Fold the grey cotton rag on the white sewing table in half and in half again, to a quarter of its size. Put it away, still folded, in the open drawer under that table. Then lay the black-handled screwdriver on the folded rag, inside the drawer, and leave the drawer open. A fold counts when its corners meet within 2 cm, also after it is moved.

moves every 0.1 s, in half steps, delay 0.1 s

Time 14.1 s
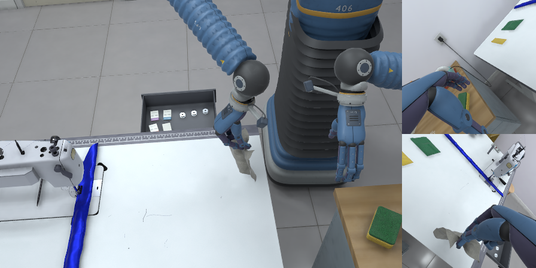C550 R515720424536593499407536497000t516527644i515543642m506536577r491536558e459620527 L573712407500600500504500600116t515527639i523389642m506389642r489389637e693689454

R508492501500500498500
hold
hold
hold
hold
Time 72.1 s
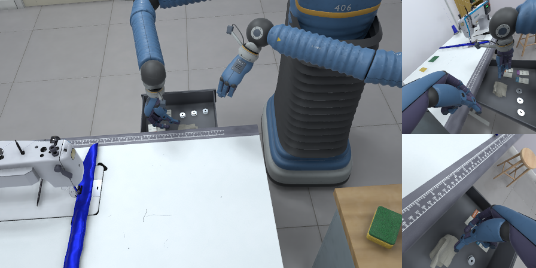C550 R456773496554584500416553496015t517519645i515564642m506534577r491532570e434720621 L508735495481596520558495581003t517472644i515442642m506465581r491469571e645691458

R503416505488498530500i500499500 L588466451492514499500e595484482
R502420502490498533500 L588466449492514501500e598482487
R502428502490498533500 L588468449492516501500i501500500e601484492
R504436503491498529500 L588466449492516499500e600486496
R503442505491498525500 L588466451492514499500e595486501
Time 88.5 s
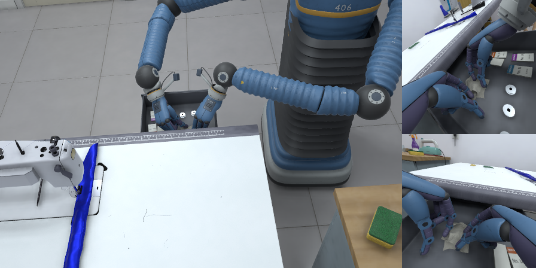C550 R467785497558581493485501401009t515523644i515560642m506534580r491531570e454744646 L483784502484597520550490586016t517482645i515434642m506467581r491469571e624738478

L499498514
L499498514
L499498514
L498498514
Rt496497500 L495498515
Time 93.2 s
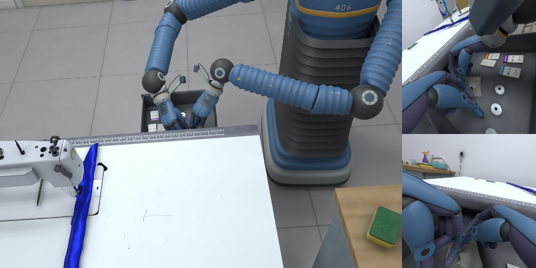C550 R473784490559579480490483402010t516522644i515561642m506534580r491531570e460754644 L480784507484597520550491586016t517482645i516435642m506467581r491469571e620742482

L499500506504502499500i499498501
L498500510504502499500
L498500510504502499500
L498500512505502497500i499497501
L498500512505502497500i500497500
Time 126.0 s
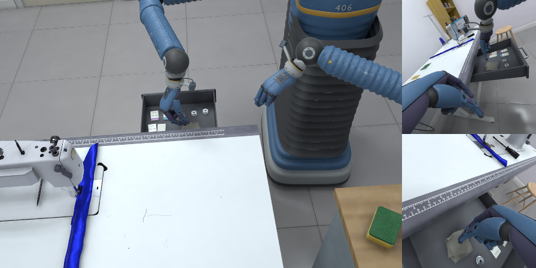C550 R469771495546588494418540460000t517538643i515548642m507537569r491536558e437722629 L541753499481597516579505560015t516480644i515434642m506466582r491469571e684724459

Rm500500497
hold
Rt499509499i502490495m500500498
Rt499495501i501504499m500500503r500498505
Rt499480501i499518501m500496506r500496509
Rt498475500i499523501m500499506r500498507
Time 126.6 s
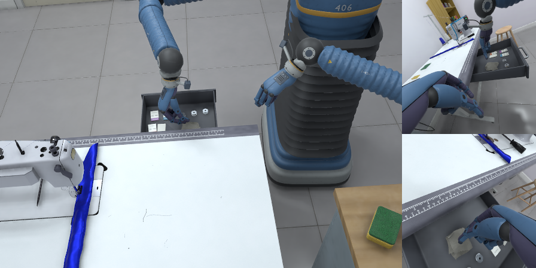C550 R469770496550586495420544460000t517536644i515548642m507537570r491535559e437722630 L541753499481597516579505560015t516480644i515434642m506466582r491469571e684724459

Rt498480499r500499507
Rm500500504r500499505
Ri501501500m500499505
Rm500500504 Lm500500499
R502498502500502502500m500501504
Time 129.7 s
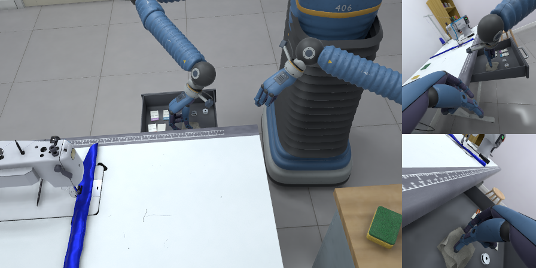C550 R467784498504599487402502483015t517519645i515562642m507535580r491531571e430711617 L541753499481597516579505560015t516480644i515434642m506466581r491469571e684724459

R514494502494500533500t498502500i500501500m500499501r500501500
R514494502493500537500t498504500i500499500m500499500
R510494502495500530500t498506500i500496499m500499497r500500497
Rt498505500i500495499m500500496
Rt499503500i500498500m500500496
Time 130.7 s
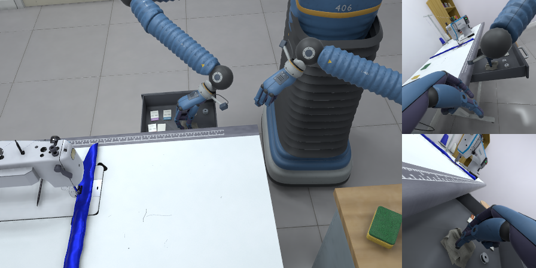C550 R469783498479596482404476484003t517526645i516554641m507536576r491533565e426699598 L541753499481597516579505561015t516480644i515434642m506466581r491469571e684724459

R509500504501500492500t499509500i501493498r500501497e501502504
Rt499508499i501494498m500500496r500501497e501504506
R504498503501500496500r500501497
Rm500500496r500501497
R502498500t498508499i500493498m501500496r500501498
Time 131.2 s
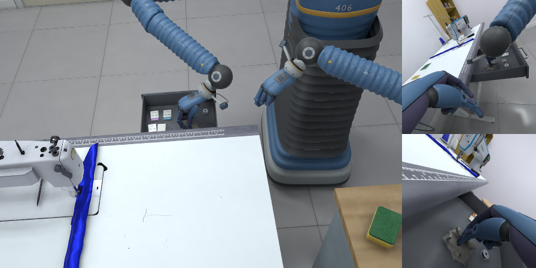C550 R471783498483597483403481483000t517532644i516550640m506537572r491535559e426700600 L541753499481597516579505560015t516480644i515434642m506466581r491469571e684724459

hold
Ri501492498m500500496
Rt499509500i501491498
Ri501491497m500500496
R502498502t499510499
hold
R500492502501500496500
R498484502502500488500i501491496
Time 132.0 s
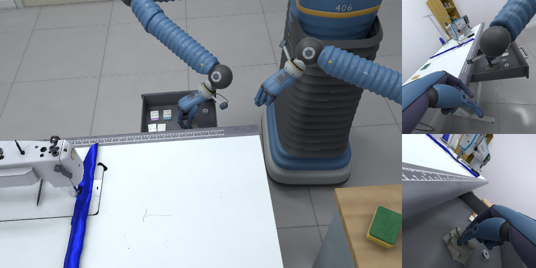C550 R471783498484597483403481483000t516532644i516549641m506537569r491535558e426700600 L541753499481597516579505560015t516480644i515434642m506466581r491469571e684724459

R493472503504500480500e517548566
R491460503505500472500e521554577
R491452503504500466500i501491497e526554572
R492448501504500464500m500500497e524548557
R494444501504500464500e521540540
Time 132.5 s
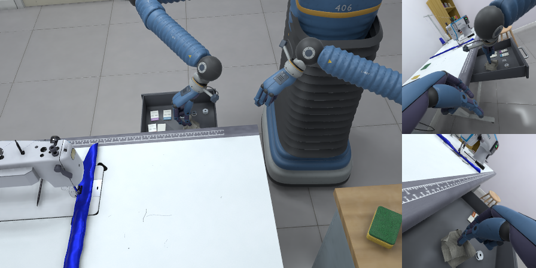C550 R470776498504599487401502483000t516532644i515549641m506538569r491535558e431712616 L541753499481597516579505561015t516480644i515434642m506466581r491469571e684724459

R496440499506498467500t500511499i502490496
R496440499506500469500 L502498500
R496442499505500470500
R498452502505500474500
R500466502503500482500
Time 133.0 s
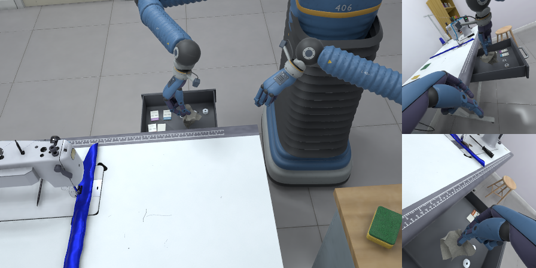C550 R470762498534594492407532484000t516532644i516549642m506538568r491535558e434721623 L541753499481597516579505560015t516480644i515434642m506466581r491469571e684724459

R502480500502500490500
R502490500
R502494502
hold
hold
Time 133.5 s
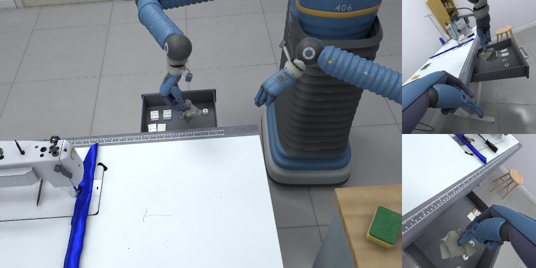C550 R470757498542590493410541485000t516532644i516549642m506538568r491535558e435722623 L541753499481597516579505560015t516480644i515434642m506466581r491469571e684724459

hold
hold
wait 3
R501480496500502502500
R499460492501506506500e486474475
R501440486503508509500e479460460
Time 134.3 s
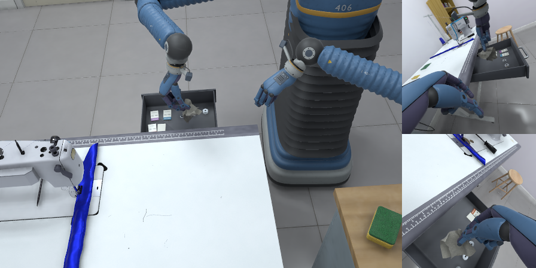C550 R470755498541591493409540486000t516532644i516549642m506538568r491535558e435722622 L541753499481597516579505561015t516480644i515434642m506466581r491469571e684724459

R500432480504510511500e475450449
R498430467504512513500
R496436455505514515500
R495456440507516516500
R495474426507518516500
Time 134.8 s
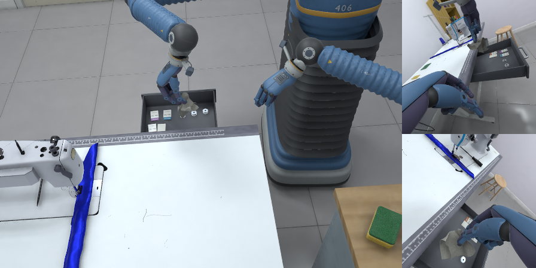C550 R468739489529595493404529497000t516532644i516549642m506538568r491535558e428708607 L541753499481597516579505560015t516480644i515434642m506466581r491469571e684724459

R494486418506518513500
R493494417506518513500
R493496417506516513500
R493496417505516515500
R493496417505516515500e522410388
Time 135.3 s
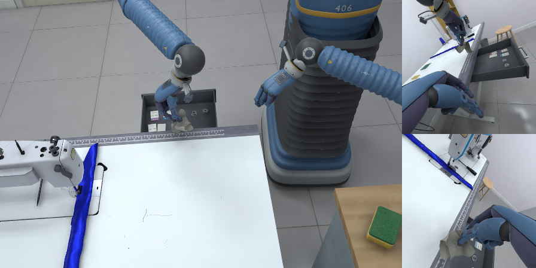C550 R465738467516599495403517515000t516532644i516549642m506538568r491535558e425679579 L541753499481597516579505560015t516480644i515434642m506466581r491469571e684724459

R493496424504516513500e527428397
R496496440503512509500e525450419
R497494459503508507500e518470442
R499496482501504504500e510488469
R501496496
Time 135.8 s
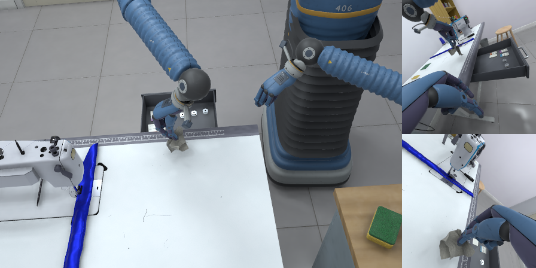C550 R463738450507600498404507526000t516532644i516549642m506538568r491535558e431662556 L541753499481597516579505561015t516480644i515434642m506466581r491469571e684724459

hold
L502496502
hold
hold
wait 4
R509506496
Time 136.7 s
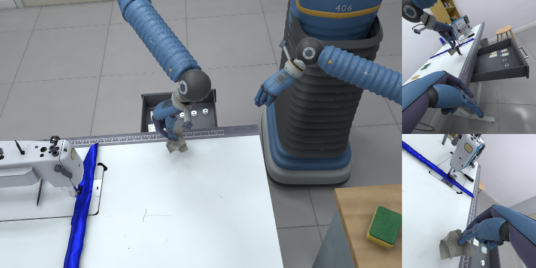C550 R463738450507600498404507526000t516532644i516549642m506538568r491535558e431661555 L541753499481597516579505561015t516480644i515434642m506466581r491469571e684724459

R517518487
R524526480498500498500 Lt498503500m501500499
R529526477497498495500
R533520475497496493500
R533516473497494491500 Lt499502499m500499500
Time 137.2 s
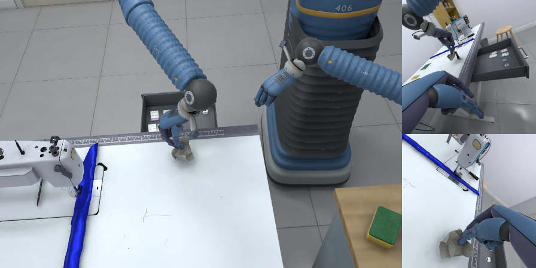C550 R468744445509600497404509525000t516532644i516549642m506538568r491535558e433660549 L541753499481597516579505560017t516482645i515434642m506466581r491469571e684724459

R534512470496492491500
R536512470496492491500
R537512474496492491500
R535510476496490491500
R534508478496486489500
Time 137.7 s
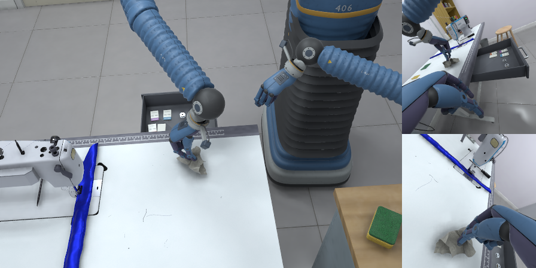C550 R477749437517598495403518518000t516532644i516549642m506538568r491535558e436658541 L541753499481597516579505561016t516480644i515434642m506466581r491469571e684724459

R536508480498484489500
R533508484499484494500
R530510489500486500500e517482471
R521514494500492512500e526474460
R513514496500496522500
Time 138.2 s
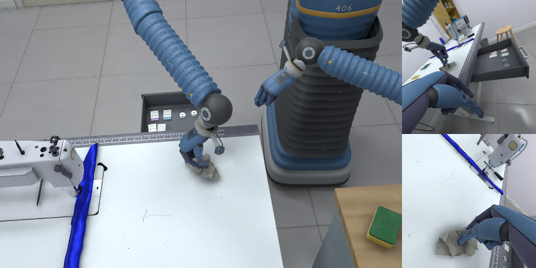C550 R486753432522598497403522505000t517532644i516549642m506538568r491535558e439656535 L541753499481597516579505561016t516480644i515434642m506466581r491469571e684724459

R508512501500500520500
R504508503499500514500
hold
R502498502
hold
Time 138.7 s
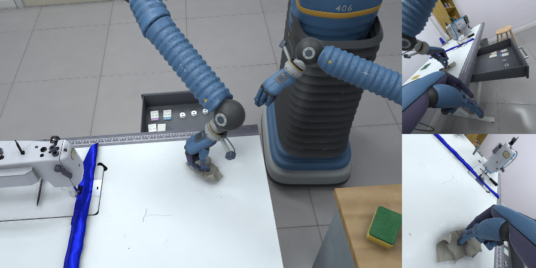C550 R486756432509600497400509504000t517532644i516549642m506538568r491535558e444652528 L541753499481597516579505560016t516480644i515434642m506466581r491469571e683724459

hold
R502500502501500504500m501499498
R502504502t499503500i500498498m501499501r500499502
Rt498490501i499512500m500496506r500497507
R502498500500500502500t498481501i499521501m500495508r500498509
Rt498479500i499520502m500498509r500499507
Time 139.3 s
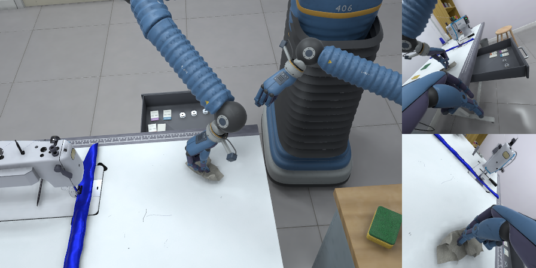C550 R486757432507600498400507504000t517531644i516551641m507536570r491534561e445652527 L541753499481597516579505560016t516480644i515434642m506466581r491469571e683724459

R504496503t498483499m500501507r500499506
Ri500505500
Rt498498500m500500503 Lm500500501
Rt499502500m500500503
Rt499503500i500495499m501500502
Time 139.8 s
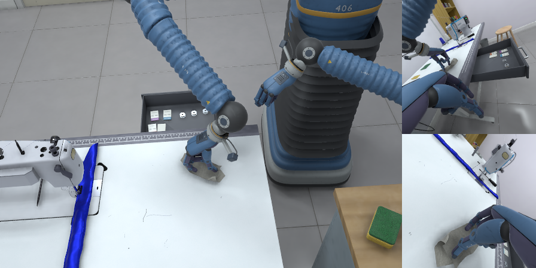C550 R486757432506600498400506504029t516508644i515571642m506534578r491532571e445652526 L541753499481597516579505560016t516480644i515434642m506466581r491469571e683724459

Rt499510501i501488498m501501498r500500497
Rt500516501i502482495m501500496r500500496
Ri501488497m500500496
Rt498507500i500495500m500500496r500501496
Ri499500502m500500496
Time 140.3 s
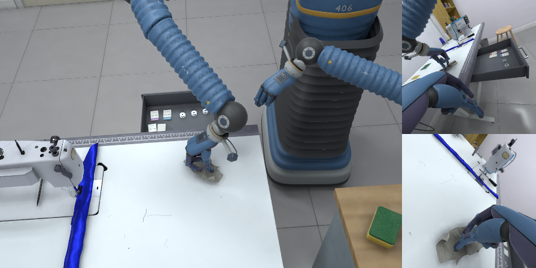C550 R486757432506600498400506504008t517522645i516554638m506536576r491532567e445652526 L541753499481597516579505560016t516480644i515434642m506466582r491469571e683724459

Rt498501500i499501502m500500496r500501496
Rt499500499r500501497
Ri500501501
Ri500500501m501498499r500500501
Rm501498500r500499502
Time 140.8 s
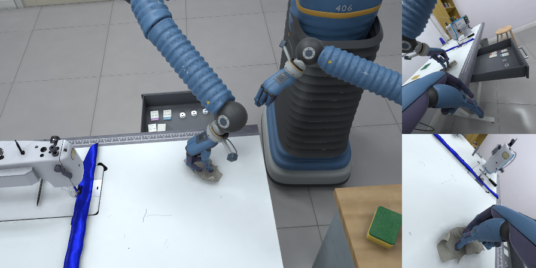C550 R486757432506600498400507504009t516522645i515555641m506537573r491534562e445652527 L541753499481597516579505560016t516480644i515434642m506466582r491469571e683724459

Rm500498501r500499503
R502490502 L502494500t499502499i500501500
R502476502t499500500i500503500m500498503r500500503 L499484492502496500500
R500462502t498497500i499507501m500498505r500499505 L495470481504490503500
R495458505498496500500t498496500i499508501r500499505 L492454466506486503500i500501500
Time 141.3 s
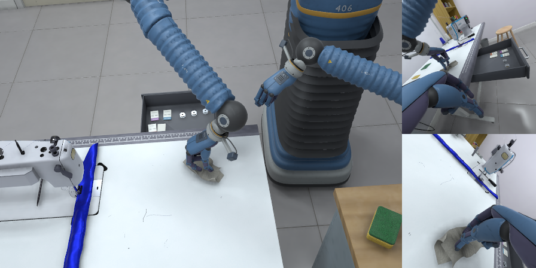C550 R486756432506600498400506504009t517522645i515556642m506536574r491532565e445651527 L541752498481597516579505561015t516480644i515434642m506466582r491469571e683724459

R490462508496488497500i500506500m500499505 L486448455508482503500
R484470511492474497500 L475452447509480506500e485484495
R479480515489462496500m500500503 L466464443507482505500
R476486518487456494500 L458480442505484505500
R474486520487454494500 L453492443504486503500
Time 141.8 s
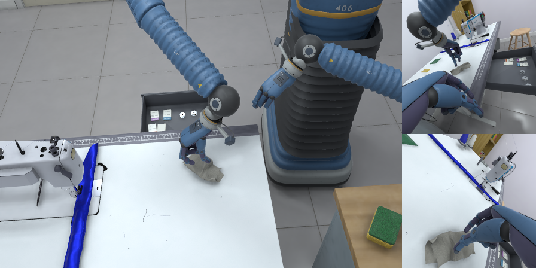C550 R483748434509599494401509486018t516517645i515565642m506535578r491531570e439652539 L535741485475595520568503573014t517479644i515435642m506466582r491469571e680720458

R472488519487452494500 L453500443504486503500
R472486519485452493500 L453500445503486505500
R472486519485454493500 L453502443501486504500e461502503
R472486519485454493500 L453500445501486504500e457498502
R470488519485454493500 L453500443503486505500
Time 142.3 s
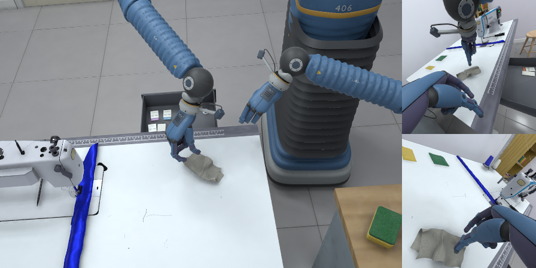C550 R476745438519597489418510444018t516517645i515565642m506535578r491531570e428668566 L521741470470593520558502581014t517479644i515435642m506466582r491469571e671721458

R470490519487454494500 L453502445504488503500
R472488517487456494500 L455500445502488502500e455480500
R477488514489462494500 L459498454501488504500e465448492
R484490511491472496500 L470498464501490504500e478436488
R490492508494482497500 L482498476502494502500e481448491
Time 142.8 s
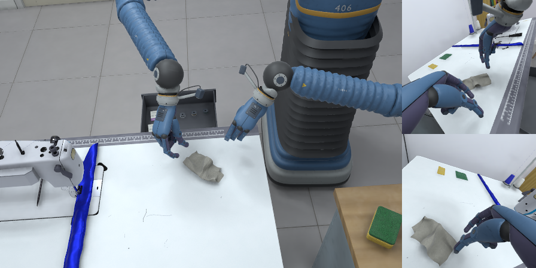C550 R468743442530595487447506415018t516517645i515565642m506535578r491531570e425687586 L508742455465592519548500587014t517479644i515435642m506466582r491469571e661716458

Le486476498
R502494502498498500500 L500496498
hold
hold
R502498502
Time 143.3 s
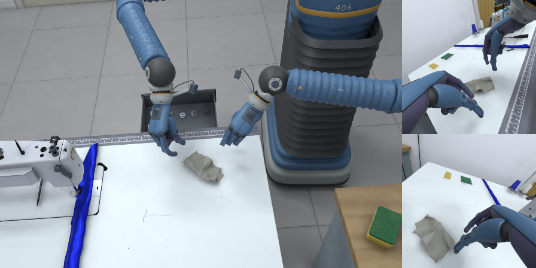C550 R467742443532594487454503411018t516517645i515565642m506535578r491531570e425691590 L505742451464591519546500589014t517479644i515435642m506466582r491469571e660708457

hold
hold
hold
R509498496498496500500 L500498498500498500500e494492499
R514500488494490497500 L501502492502496502500e494484497
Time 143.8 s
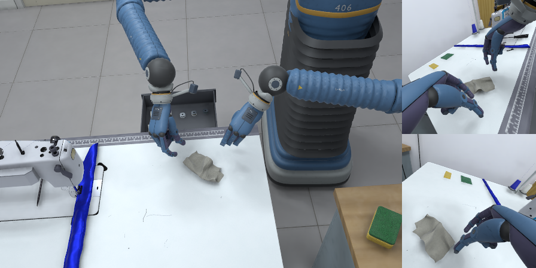C550 R467743443532594487454503411018t516517645i515565642m506535578r491531570e425691590 L505743451464591519546500589014t517479644i515435642m506466582r491469571e660708457

R522504480491484496500 L501504486506492503500e494486499
R529504473487480494500 L500508480508490503500e492492501
R535506466485476493500 L496512475508488503500e489504502
R535510464483474491500 L497516469509486506500e489520504
R537508462481472491500 L496518467511484506500e489524506
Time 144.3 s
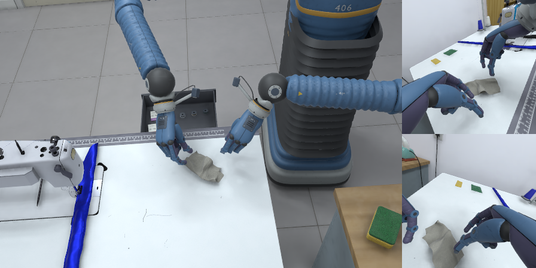C550 R474745435539591484471496404018t516517645i515565642m506535578r491531570e425686585 L504746446460589521538496592014t517479644i515435642m506466582r491469571e660705456

R537506462481474491500 L498516465511484506500e485506503
R537508464483474493500 L498516467511484506500e488486500
R537508464483474493500e509470441 L498514467509484506500e488492500
R535508464483476491500 L499514473509488504500
R530506467485478491500 L499510482508490503500
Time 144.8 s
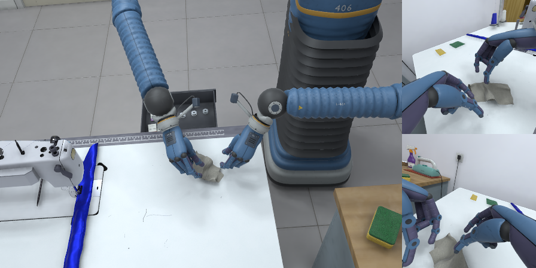C550 R484748425550585482495482402018t516517645i515565642m506535578r491531570e426677573 L503751437452585523525488596014t517479644i515435642m506466582r491469571e659706456

R524500478487484496500 L499504486504492503500
R518498489491490496500e505506474 L499500492502496502500
R511496496
R506494499498498500500 L502496500
L502498500500498500500
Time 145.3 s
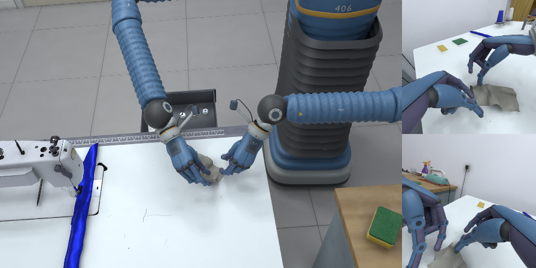C550 R489749419556581481504474403018t516517645i515565642m506535578r491531570e427676565 L502752434450583524521485597014t517479644i515435642m506466582r491469571e658708457

hold
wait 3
R503492505
R503490507
hold
hold
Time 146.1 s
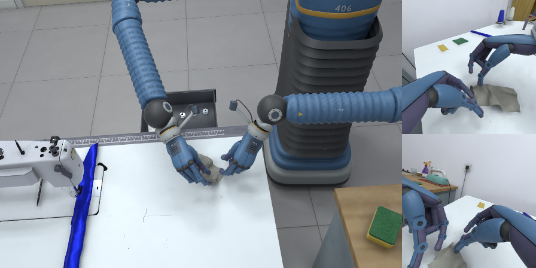C550 R489749420555581481505474404018t516517645i515565642m506535578r491531570e427677565 L502753434450583524520485597014t517479644i515435642m506466582r491469571e658708457

hold
R508504501 L500506500500502500500
R514514501 L496514497
R516518499 L498518498
R514514501 L500514500
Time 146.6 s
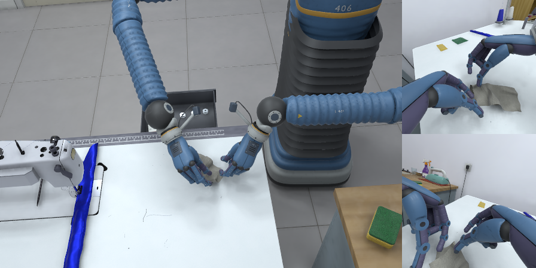C550 R490751419556581481504474403018t516517645i515565642m506535578r491531570e427677564 L501755433450583524521485597014t517479644i515435642m506466582r491469571e657710457

R510506502 L502506502
hold
Lm500500499
hold
L502498502
R502494502 L500500502
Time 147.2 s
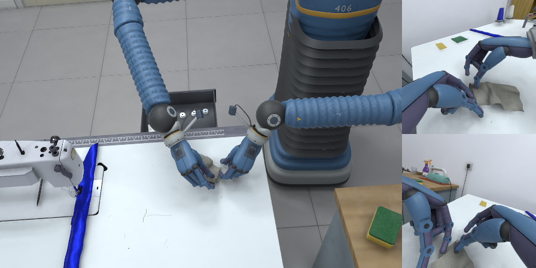C550 R491754419556581481504474404018t516517645i515565642m506535578r491531570e427677562 L501757433450583524521485597014t517479644i515435642m506466581r491469571e657711457

L499500504t498503500m501500499
L499502504
L499502504
hold
hold
R503502505 Li499498501
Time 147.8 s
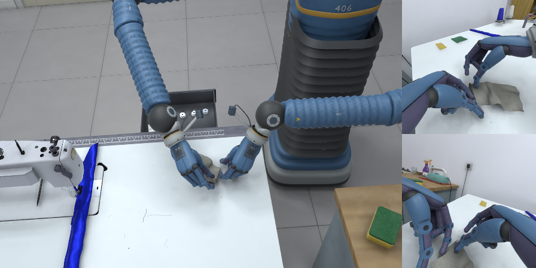C550 R491754419555581481505474403018t516517645i515565642m506535578r491531570e427677562 L501757433450583524521485597015t516481645i515436642m506466581r491469571e657711458

R501508504 L499502504502500500500
R498506500 Li499497501
R496500497
R494496497
R494494497
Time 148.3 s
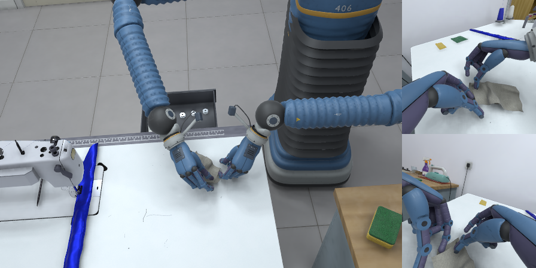C550 R490756418555581481505474404018t516517645i515565642m506535578r491531570e428678562 L501757433449583524521485597015t516481645i515437642m506466581r491469571e657712458

R495494495 Li500496501
R493494495t498501500
R493496495e501496486
R495496495t497501499
R498494498 Li499495502
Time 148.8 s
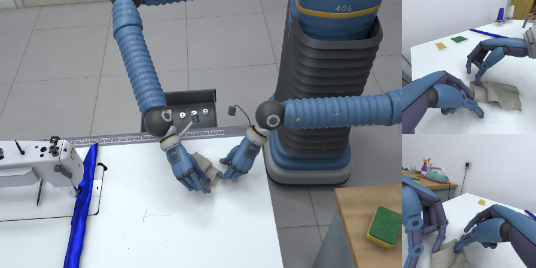C550 R488756417556581481504474403017t516517645i515565642m506535578r491531570e428678560 L501757433449583524521485597015t516481645i515436641m506466581r491469571e657712458

L500504502
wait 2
Rt497499499 L502502502
Li499494503
Rt496498499
R502494500
Li498493502
